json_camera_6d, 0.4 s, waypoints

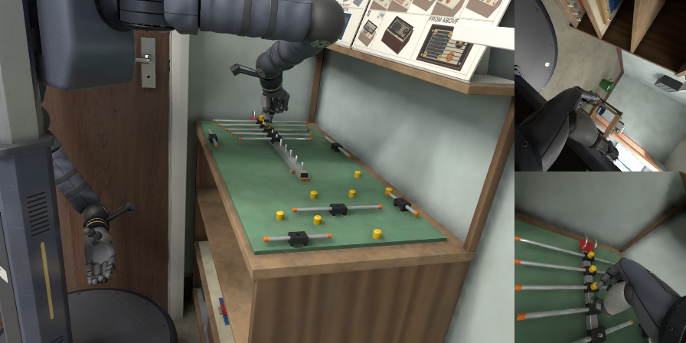R 36 -159 1299, -5 90 44, 28 -41 87, 9, tips 15 28 124, 15 62 124, 7 42 72, -10 40 65, -22 39 60. L -385 197 993, 11 -10 -99, -40 -92 5, 96, tips 15 12 123, 21 -106 124, 4 -106 125, -13 -107 122, -28 -104 102. Base. Camera 1217, 9 -92 -38
{"right": {"position": [0.036, -0.159, 1.299], "rotation": [-0.960, -0.167, 0.227, 0.277, -0.411, 0.869], "gripper": 0.009, "thumb": [0.015, 0.028, 0.124], "index": [0.015, 0.062, 0.124], "middle": [0.007, 0.042, 0.072], "ring": [-0.010, 0.040, 0.065], "little": [-0.022, 0.039, 0.060]}, "left": {"position": [-0.385, 0.197, 0.993], "rotation": [0.910, -0.391, 0.138, -0.400, -0.915, 0.045], "gripper": 0.096, "thumb": [0.015, 0.012, 0.123], "index": [0.021, -0.106, 0.124], "middle": [0.004, -0.106, 0.125], "ring": [-0.013, -0.107, 0.122], "little": [-0.028, -0.104, 0.102]}, "base": [0.000, 0.000, 0.000]}

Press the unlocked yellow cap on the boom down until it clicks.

{"right": {"position": [0.033, -0.132, 1.305], "rotation": [-0.960, -0.168, 0.226, 0.274, -0.383, 0.882], "gripper": 0.013, "thumb": [0.015, 0.029, 0.124], "index": [0.015, 0.068, 0.126], "middle": [0.007, 0.043, 0.074], "ring": [-0.010, 0.041, 0.066], "little": [-0.021, 0.039, 0.059]}, "left": {"position": [-0.383, 0.196, 0.994], "rotation": [0.911, -0.389, 0.141, -0.398, -0.916, 0.047], "gripper": 0.096, "thumb": [0.015, 0.012, 0.123], "index": [0.021, -0.106, 0.124], "middle": [0.004, -0.106, 0.125], "ring": [-0.013, -0.107, 0.122], "little": [-0.028, -0.104, 0.102]}, "base": [0.000, 0.000, 0.000]}
